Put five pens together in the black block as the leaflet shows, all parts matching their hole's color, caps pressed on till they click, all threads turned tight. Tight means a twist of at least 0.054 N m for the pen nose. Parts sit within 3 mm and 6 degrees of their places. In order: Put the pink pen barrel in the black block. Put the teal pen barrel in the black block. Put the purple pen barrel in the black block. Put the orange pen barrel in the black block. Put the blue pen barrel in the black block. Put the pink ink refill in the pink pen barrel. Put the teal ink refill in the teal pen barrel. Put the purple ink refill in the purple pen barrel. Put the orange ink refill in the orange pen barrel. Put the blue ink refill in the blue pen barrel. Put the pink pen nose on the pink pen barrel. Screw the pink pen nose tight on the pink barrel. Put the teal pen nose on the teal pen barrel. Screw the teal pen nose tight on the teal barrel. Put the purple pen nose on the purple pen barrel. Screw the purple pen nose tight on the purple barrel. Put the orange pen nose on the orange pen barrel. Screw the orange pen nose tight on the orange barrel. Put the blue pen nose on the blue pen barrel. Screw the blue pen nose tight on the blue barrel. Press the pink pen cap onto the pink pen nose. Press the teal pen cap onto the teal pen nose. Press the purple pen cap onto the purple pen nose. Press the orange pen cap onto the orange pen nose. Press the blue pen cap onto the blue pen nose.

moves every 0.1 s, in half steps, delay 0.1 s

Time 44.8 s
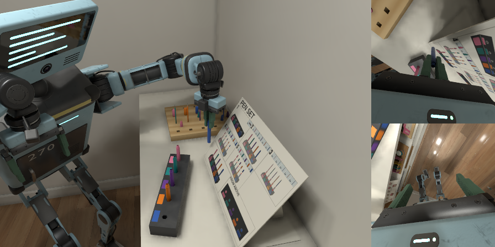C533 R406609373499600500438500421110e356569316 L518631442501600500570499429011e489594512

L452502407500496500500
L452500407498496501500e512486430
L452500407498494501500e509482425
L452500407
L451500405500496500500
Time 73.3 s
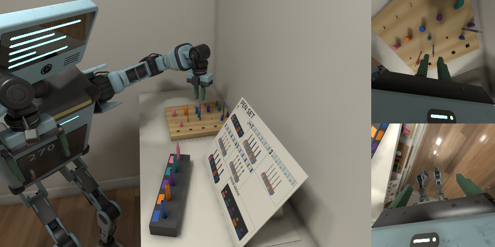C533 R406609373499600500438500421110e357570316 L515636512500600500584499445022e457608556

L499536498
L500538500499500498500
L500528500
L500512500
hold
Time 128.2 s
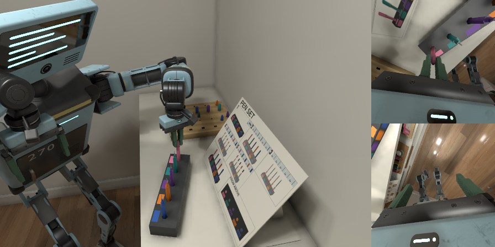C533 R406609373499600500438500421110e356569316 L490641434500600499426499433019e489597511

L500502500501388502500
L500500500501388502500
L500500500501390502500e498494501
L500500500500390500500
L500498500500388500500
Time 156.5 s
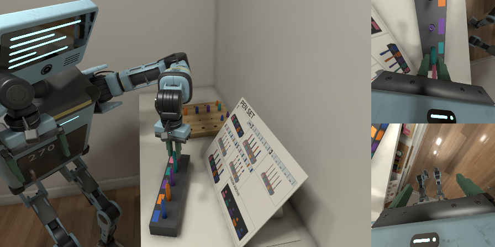C533 R406609373499600500438500421110e356569316 L488641418500600499408501540019e491588496

hold
L500500500500546500481
L500500500500592500500e500502497
L500502500500608500500
L500502500500608500500
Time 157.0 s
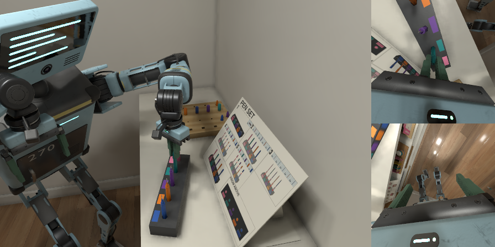C533 R406609373499600500438500421110e356569316 L488641418500600499443501582012e491589496

L500502500500608500500
L500502500500610500500e500504497
L500500500500610500500
L500500500500608500500
L501502502500608500500
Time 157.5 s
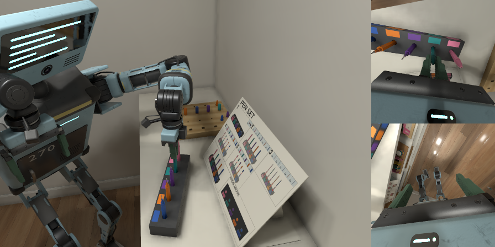C533 R406609373499600500438500421110e356570316 L488641418500600499540501591012e492591495

L500502500500608500500e501504502
L500502500500608500500
L500502500500610500500
L501502502500610500500
L501500502500608500500e500502500
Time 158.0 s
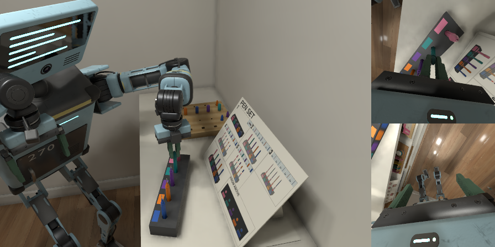C533 R406609373499600500438500421110e356569316 L488641418500600499597500522012e492593495

L500500500500608500500
L500500500500608500500
L500502500500610500500
L500502500500610500500e500502500
L500502500500608500500
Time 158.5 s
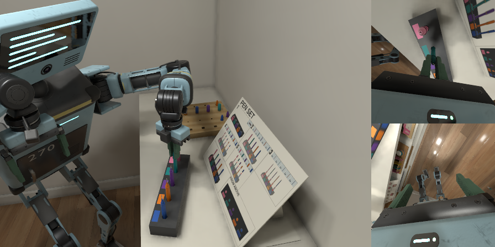C533 R406609373499600500438500421110e356569316 L488641418500600499562499421012e492595495

L500500500500608500500
L500500500500608500500
L500502500500608500500e501504502
L500502500500608500500
L500502500500610500500
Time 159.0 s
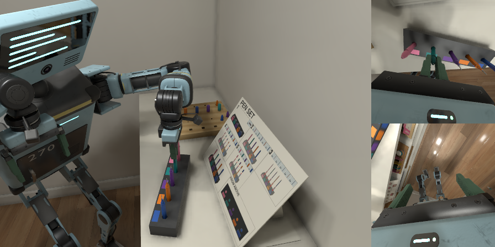C533 R406609373499600500438500421110e356569316 L488641418500600499465499406012e493597495

L500502500500610500500
L500502500500610500500e500500500
L500500500500608500500
L500500500500594500510
L500500500500518500507
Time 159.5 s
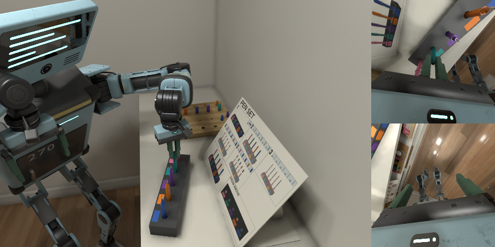C533 R406609373499600500438500421110e356569316 L488641418500600499403500478014e493598495

L500500500500434500500
L500500500500396500500e500490503
L500500500500390500500
L500500500500388500500
L500500500500388500500
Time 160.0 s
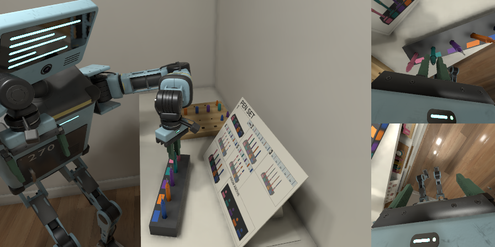C533 R406609373499600500438500422110e356569316 L488642418501600499452500412019e493597495

L500500500500390500500e500492503
L500500500498390501500
L500500500498390501500
Re498500501 L500502500501390502500e498492501
Re502506499 L500500500500390500500
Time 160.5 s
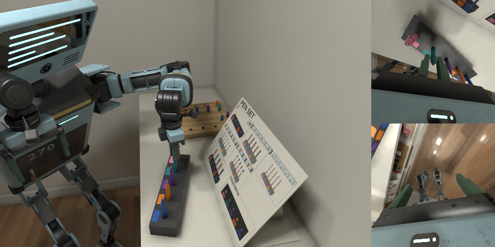C533 R406609373499600500438500421110e356569316 L488642418500600499552499415019e492595495

L500498500500390500500
L500500500500388500500
L500500500500388500500
L500500500500390500500e498490501
L500500500500390500500
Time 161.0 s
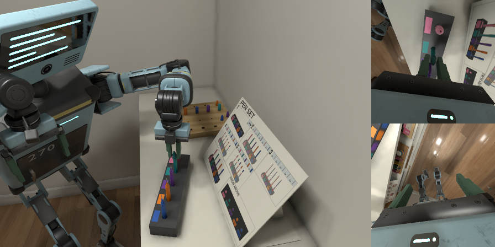C533 R406609373499600500438500421110e357570316 L488642418500600499600500502019e492594495

L500500500500390500500
L500500500500390500500e498492501
L500500500500390500500
L500498500500390500500
L500500500501388502500e499492498
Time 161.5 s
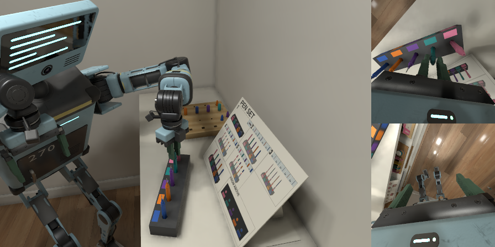C533 R406609373499600500438500421110e357570316 L487642418500600499549501587019e492592495

L500500500501388502500
L500500500500390500500
L500500500502390499500e498490501
L500500500502390499500
L500500500500398500500
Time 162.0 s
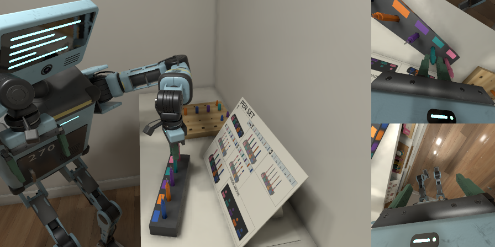C533 R406609373499600500438500421110e357570316 L488642418500600499449501586019e492590495

L500500500500436500500e498492501
L500500500500476500500
hold
L500500500500502500481
hold
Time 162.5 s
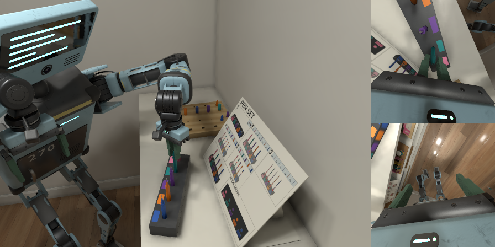C533 R406609373499600500438500421110e357570316 L487642418500600499426501568019e491589495

hold
hold
hold
hold
L501500502500546500500
L500500500500592500500
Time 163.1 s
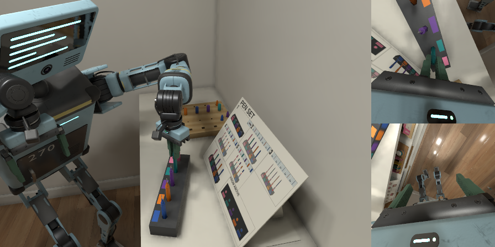C533 R406609373499600500438500421110e357570316 L488642418500600499437501577012e491589495

L500500500500608500500e502508499
L500502500500608500500
L500502500500608500500
L500500500500610500500e501506502
L500500500500610500500
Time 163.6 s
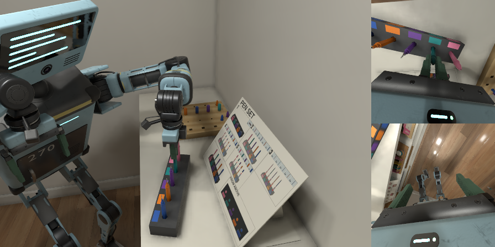C533 R406609373499600500438500421110e357570316 L488642418500600499533501594012e492592495

L500500500500610500500
L500500500500610500500e501506502
L500502500500610500500
L500502500500610500500
L500500500500610500500e500504497
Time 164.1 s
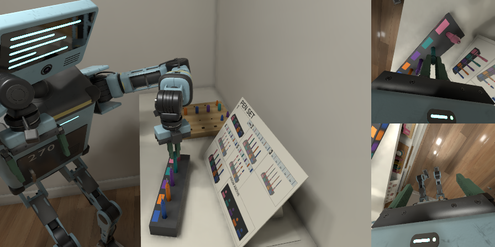C533 R406609373499600500438500421110e357570316 L488642418500600499598500519012e492594495

L500500500500610500500
L500500500500610500500
L500500500500610500500e500502500
L500502500500608500500
L500502500500610500500
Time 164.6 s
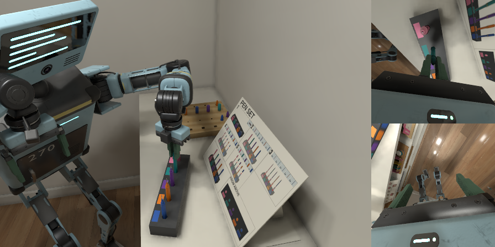C533 R406609373499600500438500421110e357570316 L488642418500600499567499425012e492595495

L501500502500606500500
L501500502500582500500e502504499
L500500500500558500500
L500500500500546500500
L500500500500544500500
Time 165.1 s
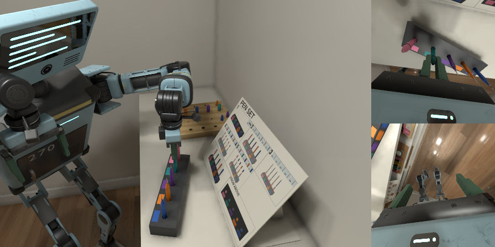C533 R406609373499600500438500421110e357570316 L488642418500600499501499400012e493597495

L500500500500544500500
L500500500500544500500e500496500
L500500500500544500500
L500500500500546500500
L500500500500546500500
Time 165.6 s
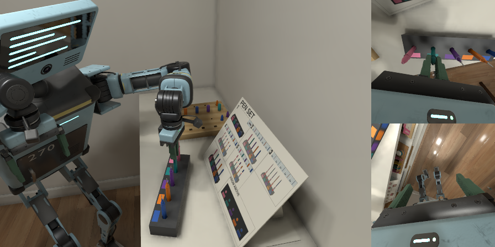C533 R406609373499600500438500421110e357570316 L488642418500600499460499409012e493597495

L500500500500544500500
L500500500500544500500
L500500500500542500500
L500500500500532500500
L500500500500488500500
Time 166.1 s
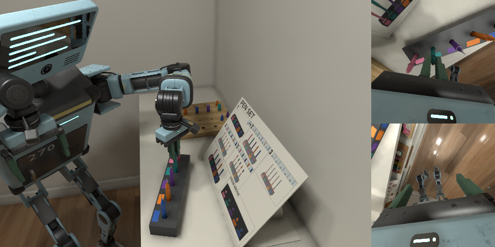C533 R406609373499600500438500421110e357570316 L488642418500600499428499430012e493598495

hold
hold
hold
hold
L500500500500494500500
L500500500500488500516
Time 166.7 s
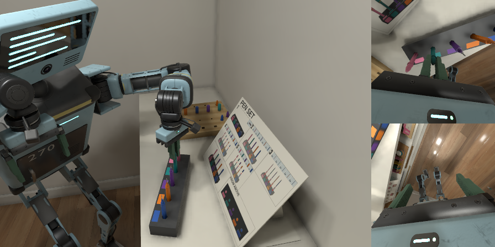C533 R406609373499600500438500421110e357570316 L488642418500600499437499422012e493598495

L500500500500490500500
hold
hold
L500498500
L500490500
L500480500
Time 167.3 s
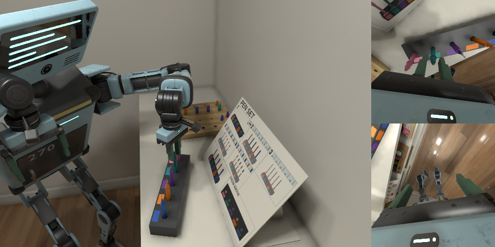C533 R406609373499600500438500421110e357570316 L488642418500600499441499419028e493598495

L500468500
L502458503
L512456521500494500500
L526462540500488497500
L542484563499480496500e490492559
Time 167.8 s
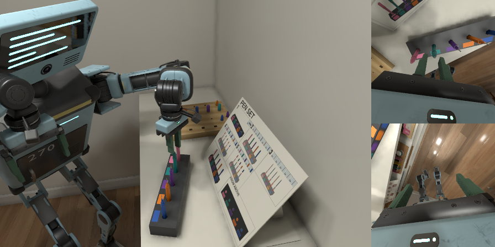C533 R406609372499600500438500421110e357570316 L489632421500600499443499418028e492594498

L552506581499476496500e485502579
L556516587499476496500
L556516587499476496500
L554516587499474496500
L554516587499474496500
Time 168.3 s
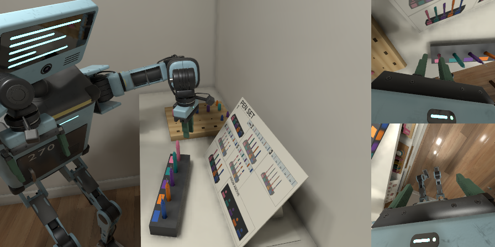C533 R406609373499600500438500421110e356570316 L504633443505600498463500407028e486597520

L555518586501474494500
L555516586501474494500
L555516586499476496500
L556516587499476496500
L556516587501474494500
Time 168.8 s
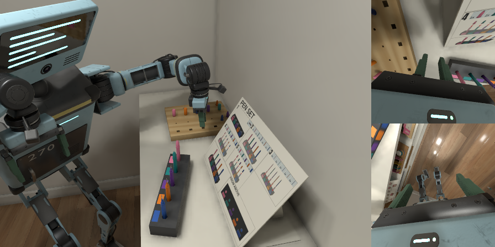C533 R406609373499600500438500421110e356570316 L518638467509600499486501401028e478601535

L555516586501474494500
L555516586499474496500
L555516586499474496500
L554516587501476494500
L555516586501476494500
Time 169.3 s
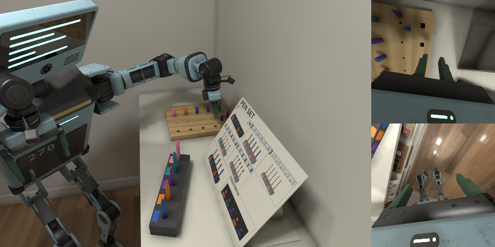C533 R406609373499600500438500421110e356570316 L534642491513599502511501401028e471603543

L555516586499474496500
L555516586499474496500
L548520579501476494500
L540522565501480494500
L527530542500488497500
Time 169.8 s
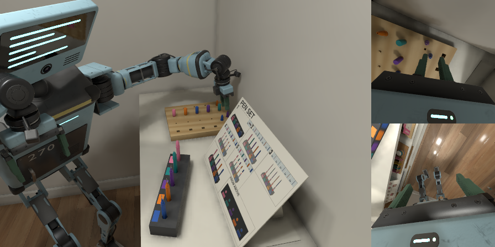C533 R406609373499600500438500421110e356569316 L547647514516599505533500406028e470604544

L514534520
L505524507
hold
hold
hold
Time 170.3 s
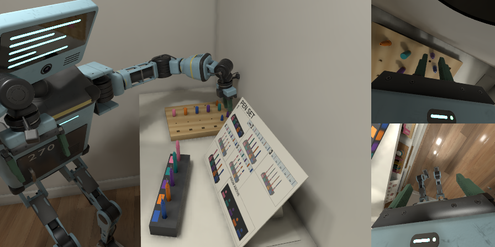C533 R406609373499600500438500421110e356569316 L550653518517598506536499407028e470605544

L500516497499498498500
L500534497
L499540498
L500536500
L500522500
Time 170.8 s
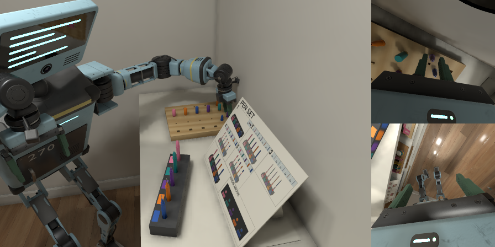C533 R406609373499600500438500421110e357569316 L550661518517598506537499407028e470606545

hold
hold
L500500500502500499472
hold
hold
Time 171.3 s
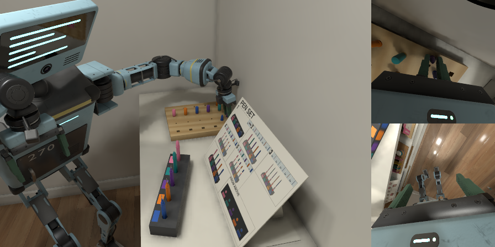C533 R406609373499600500438500421110e357569316 L550661518518598506537499407012e470606545

hold
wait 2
L500488500
L498472497
L490456485500496500500
L483450468500490500500
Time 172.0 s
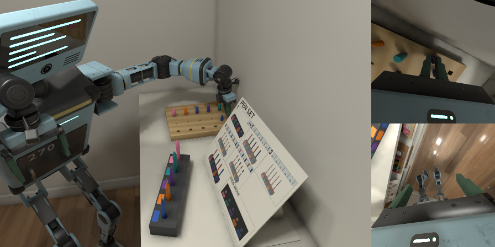C533 R406609373499600500438500421110e357569316 L550659518518598506537499407012e470605545

L470460447500478503500
L459474428500468503500
L453480416501464502500
L448480409500462500500
L446480409500462500500
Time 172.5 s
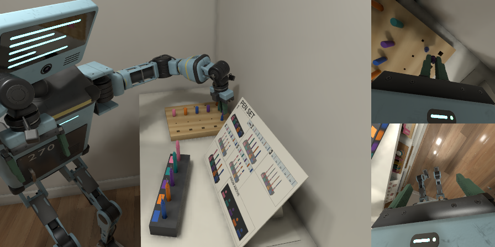C533 R406609373499600500438500421110e357569316 L540648499515598510560499420012e473605541

L446478409500462500500
L448478409500462503500e533494457
L447480407500462503500e534490451
L447478407500462500500
L447478407500462500500
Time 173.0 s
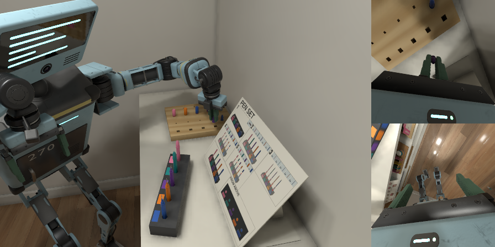C533 R406609373499600500438500421110e357570316 L525643474510598515584500446012e482603529

L447478407500462500500
L447480407500462500500e531484432
L447480407500462500500e527466430
Re500500500 L447478407498462501500e521452429
L446480409498462501500e514446426
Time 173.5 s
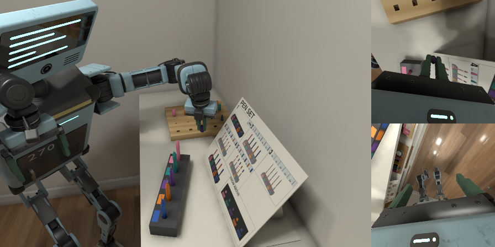C533 R406609373499600500438500421110e357569316 L511637449504598517598500479012e490597510

L447480407500462500500e508438424
L447478407500462500500e503442417
L447478407500462500500
L447476407498462501500
L448480409498462501500
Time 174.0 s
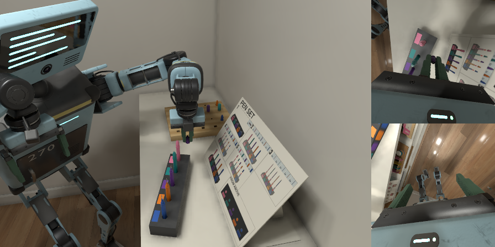C533 R406609373499600500438500421110e357570316 L496631423497598518599500515012e491585487

L450482415500464500500
L457488425500466500500e488482430
L468504444499476498500
L479520463497488500500
L490524482
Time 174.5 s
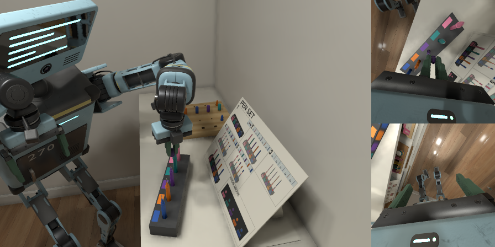C533 R406609373499600500438500421110e357569316 L485629403492598516591500542012e489582471

L499514496500500500500
L500506500
hold
hold
hold
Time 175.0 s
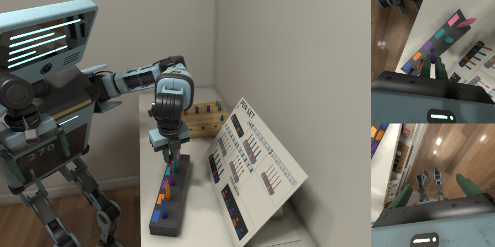C533 R406609373499600500438500421110e356569316 L485631402492598515590501543012e489583470

L501510502
L501520502
L501528502
L502530499
L502526499
